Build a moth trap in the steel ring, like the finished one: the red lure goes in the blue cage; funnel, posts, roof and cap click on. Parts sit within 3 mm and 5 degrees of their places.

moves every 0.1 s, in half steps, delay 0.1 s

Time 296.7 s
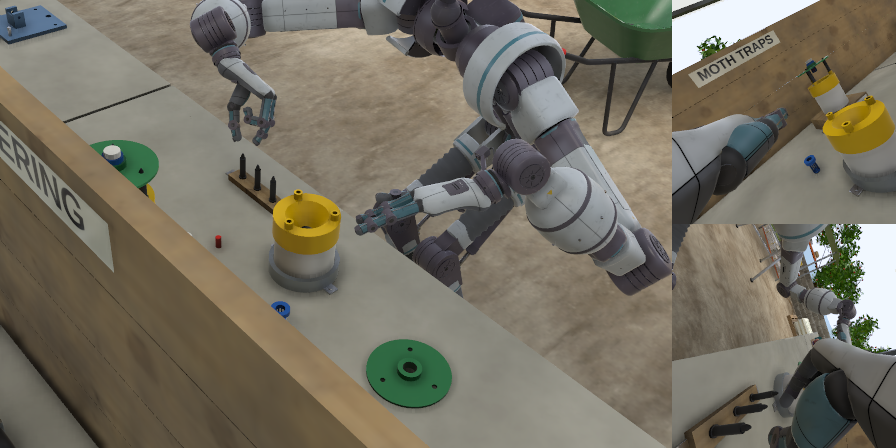C540 R469756632490581442593487465011t522534652i524577653m509555591e454751771 L554746537462591484584541535034t572372592i537326624m506310626e684778571

R491516513t501512498i502491498m500500498
R499504502500500500500t500498501i500503501m500500501
Rt500495501i499507501
Rt499492502
R498510494
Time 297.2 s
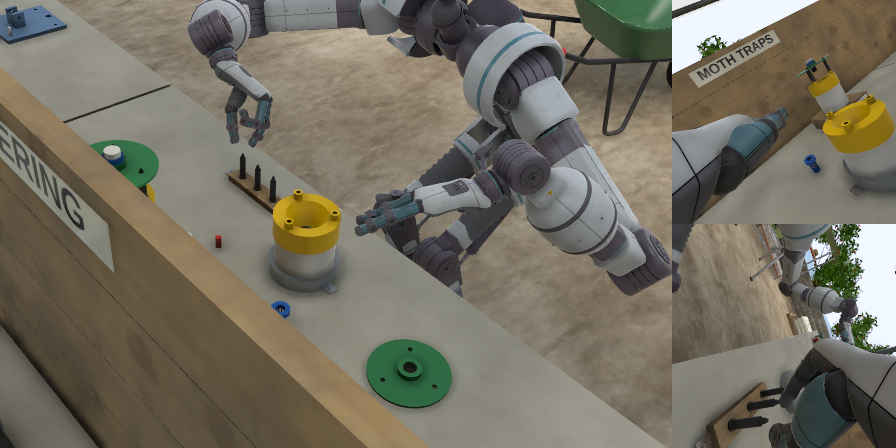C540 R467759635489581443593487464013t522534653i523581654m508554593e455754777 L554746537463591484585541535034t572372592i537326624m506310626e684778571

R496526487
R496538485
R496542487t500503500i500501501
R498542492t500506500i500498501e504514501
R499542496t500507499i500496500e505512505
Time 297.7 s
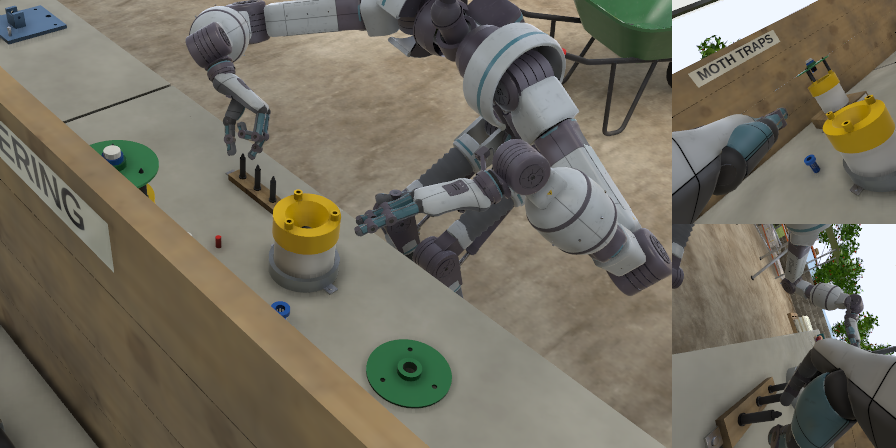C540 R466767632489581443593487464015t522534654i523584655m508554593e456757775 L554746537463591484585541535034t572372592i537326624m506310626e684778571

R500530500t500506500i501493500
R502516499t500505500i501493500
R500504500
Rt499505500i500494500
Rt499505500i500494500
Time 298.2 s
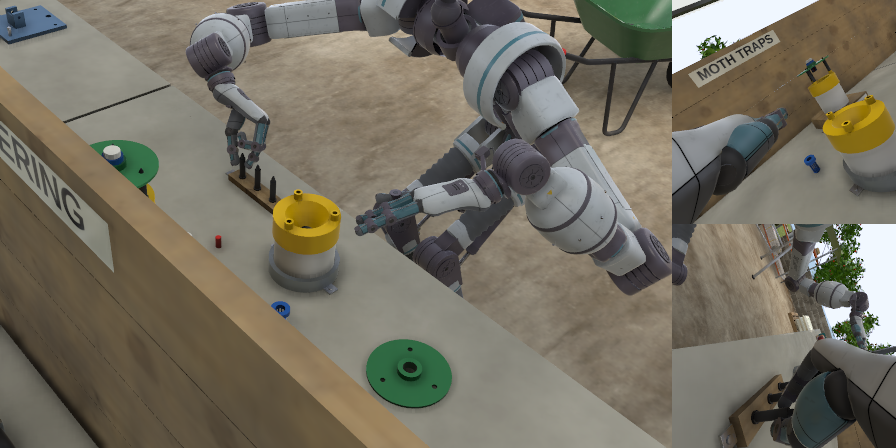C540 R466772632489581443593487464002t521542654i524575656m508554593e457759776 L554746537463591484585541535034t572372592i537326624m506310626e684778571

Rt500501499i500498499
Rt501505498i501493498m500500498
Rt502511496i502489496m500499496
Rt502514496i502487496
R500490500m500500496
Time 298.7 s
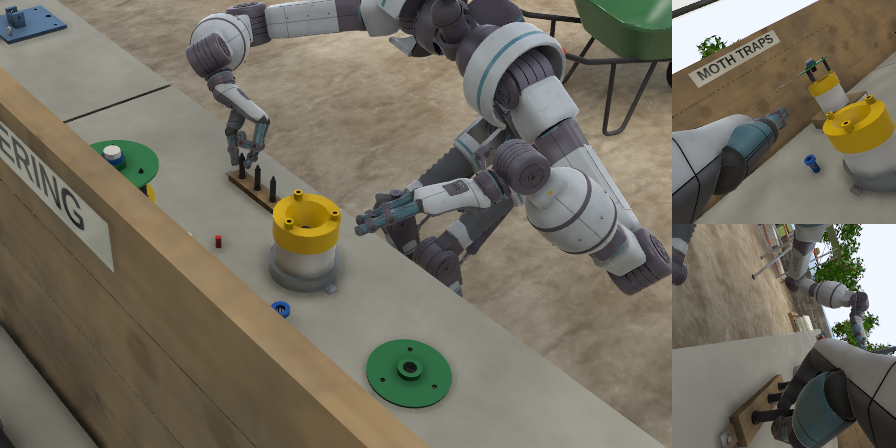C540 R466772632489581443593487464000t521543653i524572655m508554590e457759776 L554746537463591484585541535034t572372592i537326624m506310626e684778571

R500476500i502487496m500500496
R500458500m500500496
R501446498m500500496
R504428493e486466481
R509410487500498500500m500500496e482452472
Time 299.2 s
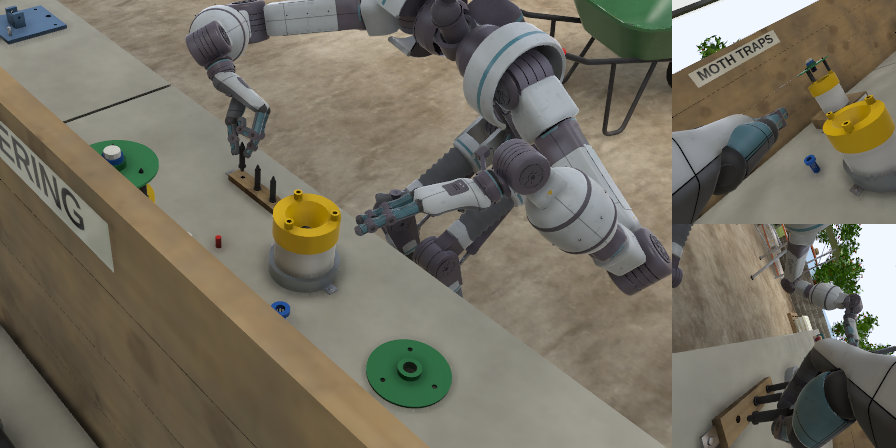C540 R466762632489581443593487464000t521544653i524572655m508554584e456757774 L554746537463591484585541535034t572372592i537326624m506310626e684778571

R516400477
R525400464500498500500m500500496
R536408449
R541418439500498500500m500501498e485452423
R547428431500496500500e489454416
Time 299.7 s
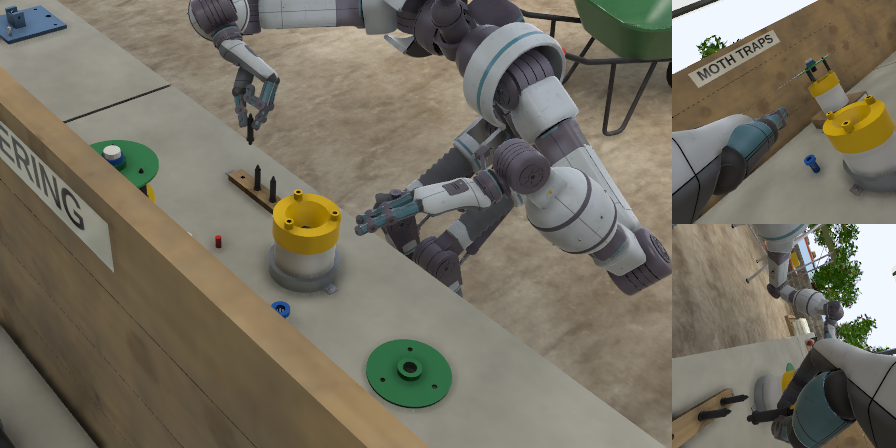C540 R474736621490581443593487466000t521544653i524572655m509554579e450742758 L554746537463591484585540535034t572372592i537326624m506310626e684778571

R554438425e494458412
R559452419500496500500e499462407
R559462415e503468408
R561472413498498501500e508474409
R563478412498498501500e512476409
